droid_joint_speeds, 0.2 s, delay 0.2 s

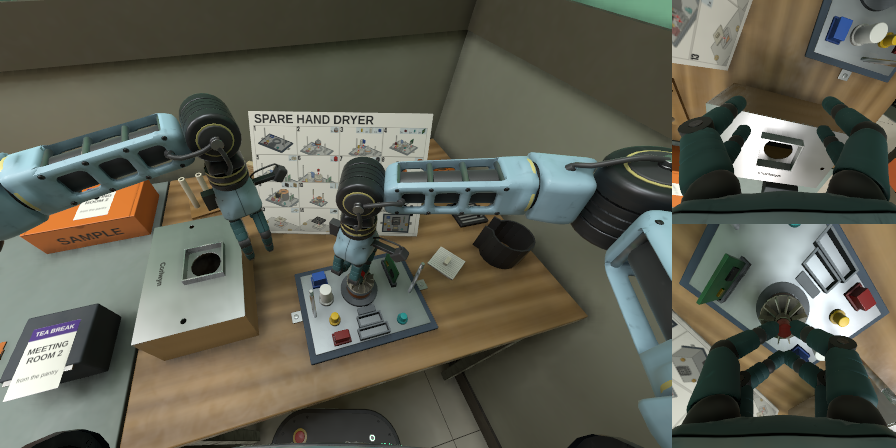R joints 91 25 -100 106 -90 81 111, 402 -34 910, -3 0 -100, -87 50 2, 7, tips 19 -11 128, 19 12 131, -19 4 128, -19 -4 127. L joints 88 48 -85 110 -90 95 -88, 443 168 981, -1 0 -100, -86 -50 0, 78, tips 19 48 131, 19 -47 131, -19 -48 131, -19 48 131. Torso joints 696. Base. Camera 128 1 1391, 63 0 -77, 1 -100 0

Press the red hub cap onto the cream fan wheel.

[0.03, 0.01, 0.02, 0.01, 0.03, 0.02, 0.00, 1.00, 0.000, 0.000, 0.000, 0.000, 0.000, 0.000, 0.000, 0.000, 0.000, 0.000, 0.000, 0.000, 0.00, 0.01, 0.00, 0.02, 0.00, 0.00, 0.01, 0.29, 0.000, 0.000, 0.000, 0.000, 0.000, 0.000, 0.000, 0.000, 0.000, 0.000, 0.000, 0.000, 0.002, 0.000, 0.000, 0.00]
